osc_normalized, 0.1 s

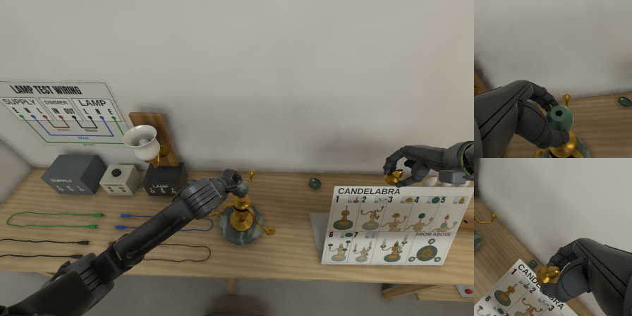R 420 -342 1206, -1 6 -100, 99 17 0, 18, tips 12 24 104, 19 56 105, 6 52 105, -8 36 47, -18 35 42. L 468 10 1063, 14 -54 -83, -96 -27 1, 37, tips 13 -14 105, 20 -64 105, 5 -63 105, -9 -35 47, -18 -35 42. Base. Head 3 49. Camera 131 2 1583, 66 3 -75, 5 -100 0

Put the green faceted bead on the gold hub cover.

[0.000, 0.000, 0.000, 0.000, 0.000, 0.000, 0.93, 0.000, 0.000, 0.000, 0.000, 0.000, 0.000, 0.000, 0.000, 0.000, 0.000, 0.000, 0.000, 0.000, 0.000, 0.000, 0.000, 0.000, 0.000, 0.000, 0.000, 0.000, 0.45, 0.000, 0.000, 0.000, 0.000, 0.000, 0.000, 0.000, 0.000, 0.000, 0.000, 0.000, 0.000, 0.000, 0.000, 0.000, 0.000, 0.000, 0.000, 0.000, 0.000]
